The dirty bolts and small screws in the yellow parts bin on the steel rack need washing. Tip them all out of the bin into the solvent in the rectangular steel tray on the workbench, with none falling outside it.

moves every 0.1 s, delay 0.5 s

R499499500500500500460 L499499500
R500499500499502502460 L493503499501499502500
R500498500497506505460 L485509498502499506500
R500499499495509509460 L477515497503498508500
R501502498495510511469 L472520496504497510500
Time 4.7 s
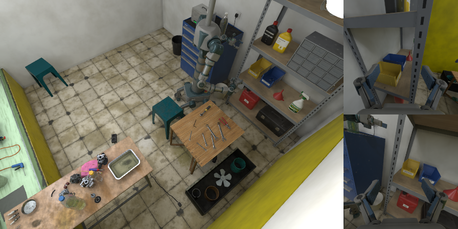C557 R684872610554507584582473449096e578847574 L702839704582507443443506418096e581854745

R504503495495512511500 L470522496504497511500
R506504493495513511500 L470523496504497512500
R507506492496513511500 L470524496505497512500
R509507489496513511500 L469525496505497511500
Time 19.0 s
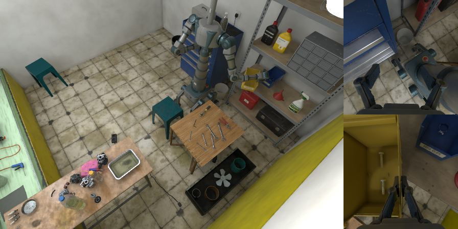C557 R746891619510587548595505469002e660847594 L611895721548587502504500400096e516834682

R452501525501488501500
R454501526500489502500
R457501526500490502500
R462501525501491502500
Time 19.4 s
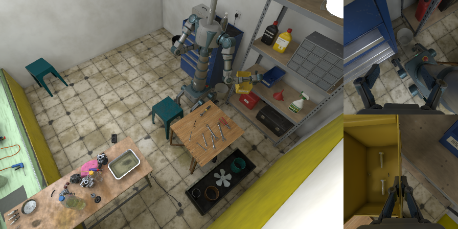C557 R723894617501588547600503493002e640848588 L611895721548587502504500400096e516834682

R467500522501492501500
R472499519501494501500
R478499515500495502500
R488499508
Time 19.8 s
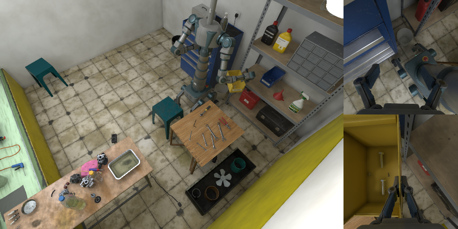C557 R705895627494589546600503508002e629848588 L611895721548587502504500400096e516834682

R497498502
R500497501501500501500
hold
hold
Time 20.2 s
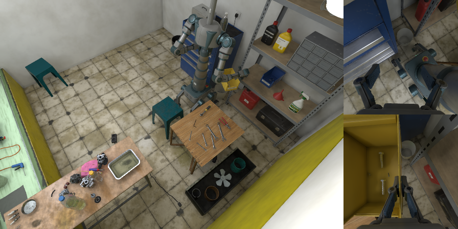C557 R689896637488589545598502521002e619847590 L611895721548587502504500400096e517834682

R499498500500500502500 B499505499
B498513498
B497523497
B496532496
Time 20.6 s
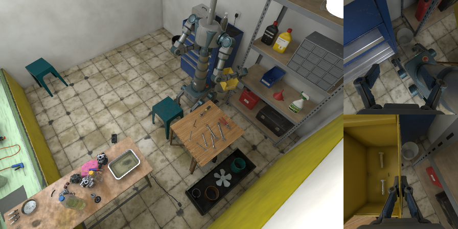C557 R687896638487589545597503522002e618847590 L611895721548587502504500400096e517834682

B494541494
B493548493
B492554492
B492559491
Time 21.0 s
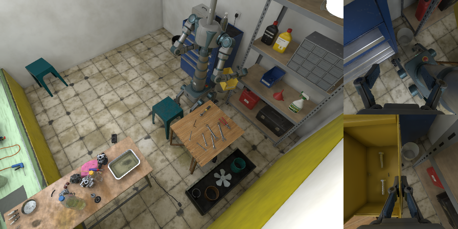C557 R686897639486588545597504522002e617847592 L610895722548588502504501400096e515834684

B491563490
B491565490
B491566490
B491567490
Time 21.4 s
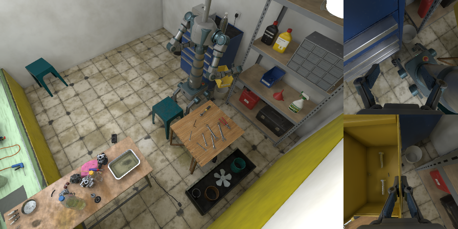C557 R673896650487588545598504520002e602847603 L598895734548588501502501400096e502834698

B491566490
B491564490
B491560491
B492555492
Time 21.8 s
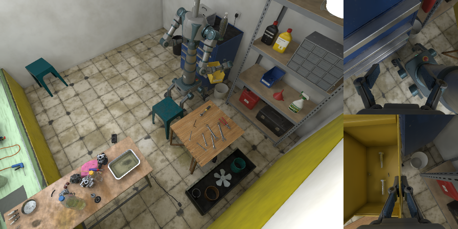C557 R652896667489588545598504518002e580847622 L580895753549587500499500400096e483834719

B493548493
B494541494
B496533495
B497524496
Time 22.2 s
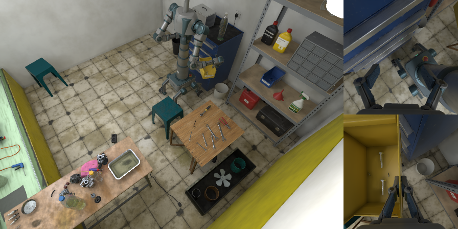C557 R628896687490589545599504514002e553847647 L559895776549587498496500400096e459834747

B498515498
hold
B498501500
B495499499
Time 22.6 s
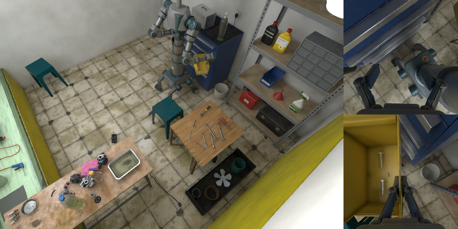C557 R613896701491589545599503512002e539847661 L546895791549587497494500400096e447834763

R500498499 B492500499
B488500498
B485501498
B482500498
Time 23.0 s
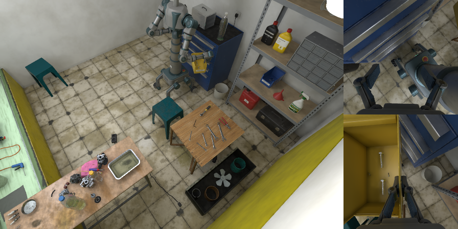C557 R609896705492589545599504512002e536847664 L542895795549587497493500400096e445834766

B478500497
B474499497
B472499497
B469499496
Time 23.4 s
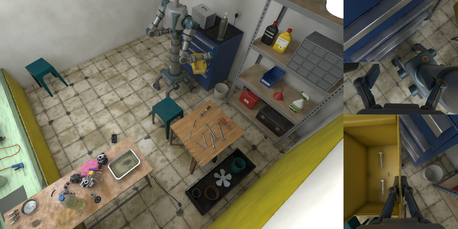C557 R607896702491588546599504511002e533847662 L541895792548588497493500400096e442834764

B466499495
B462499495
B460500495
B457500494
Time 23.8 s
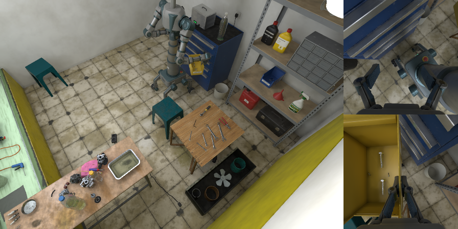C557 R599896696492589546599504511002e525847657 L533895788548588496492500400096e434834760

B454499494
B451499494
B449499494
B446500493
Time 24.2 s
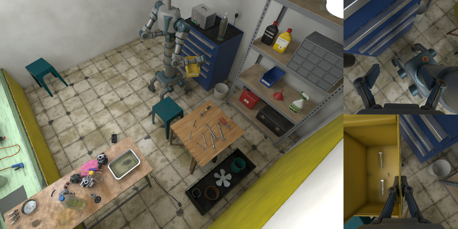C557 R586896687492588546600504509002e511847648 L521895779548588496491500400096e422834753

B444500493
B442499492
B440499492
B437499492
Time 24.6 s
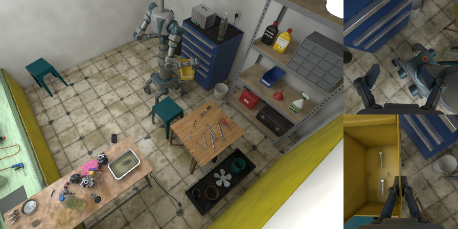C557 R565896673493588546600504507002e487847634 L503895766548587495489500401096e401834741

B435499492
B434499492
B432499491
B431499491
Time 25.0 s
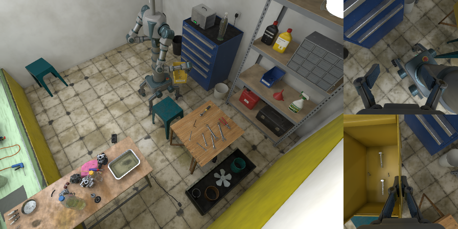C557 R543896658494589546600504505002e463847621 L482895753548587494486500401096e379834730

B430500491
B429500491
B427499491
B426499491
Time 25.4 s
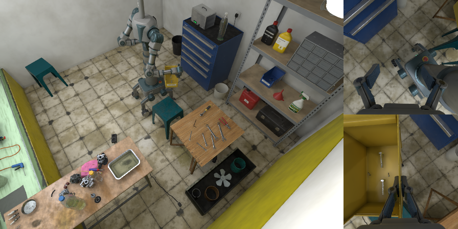C557 R520896644495588546600504503002e443847611 L462895740548587493484500401096e361834721

B425499490
B425499490
B425499490
B425500490
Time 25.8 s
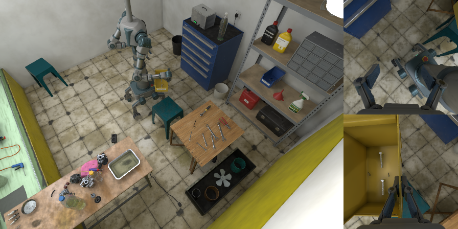C557 R491896627497588547600504500002e413847596 L436895725548587491482500402096e334834708

B424500490
B424499491
B424499491
B425499490
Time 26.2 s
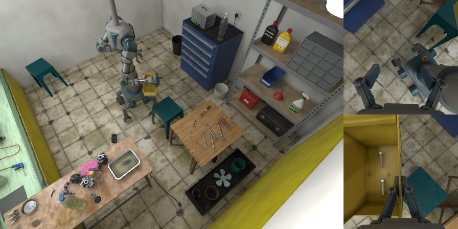C557 R456896608498588547600504497002e373847578 L404895708547587490478500402096e299834693

B426499490
B426499491
B426499491
B427500491
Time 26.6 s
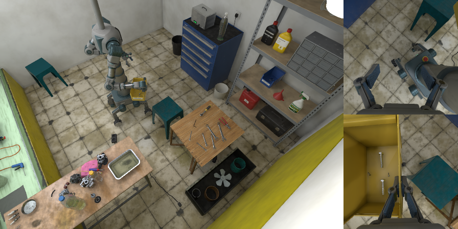C557 R428896594500588547600504494002e349847567 L378895695547587489476500403096e276834684

B429500491
B431499491
B432499491
B433499491
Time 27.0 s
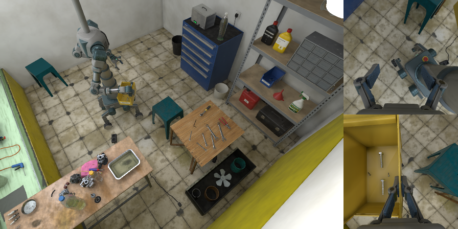C557 R396896579501588547600504491002e316847555 L349895681547587487473500404096e247834673

B434499491
B436499492
B438500492
B440500492
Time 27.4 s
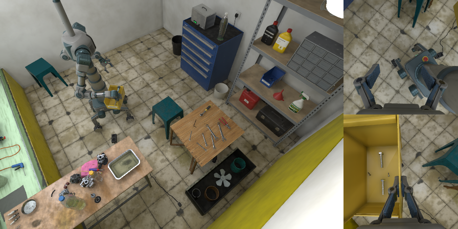C557 R361896564502588547599504488002e277847541 L318895668546587486470500405096e212834662

B443499493
B445499493
B447499493
B449499494
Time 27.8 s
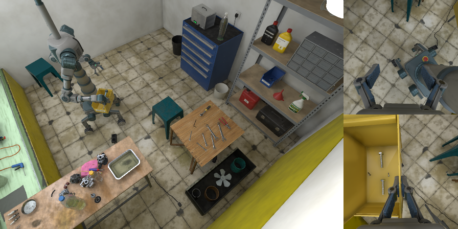C557 R336896554503588547599504486002e255847534 L295895658546587485468500405096e192834656

B452499494
B455500494
B458500494
B461500495
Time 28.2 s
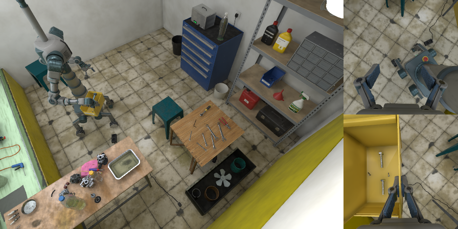C557 R307896543505588546598504483002e222847524 L269895649546587483465500406096e164834648

B464499496
B467499496
B470499496
B473500496
